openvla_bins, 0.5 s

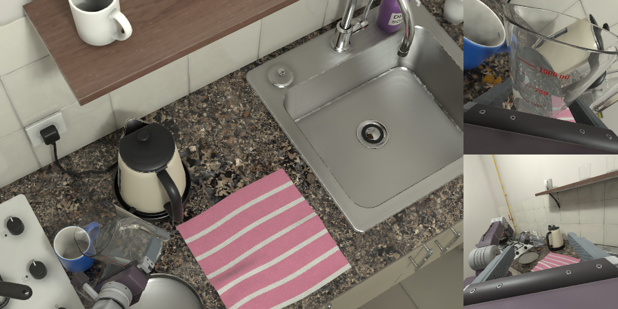R 499 191 1271, -95 -26 17, 31 -86 40, 110. L -200 197 1598, 18 -54 82, 76 -45 -47, 107. Camera 1632, 3 -44 -90

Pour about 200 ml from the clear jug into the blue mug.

128 128 128 128 128 128 255 128 135 140 127 137 123 224
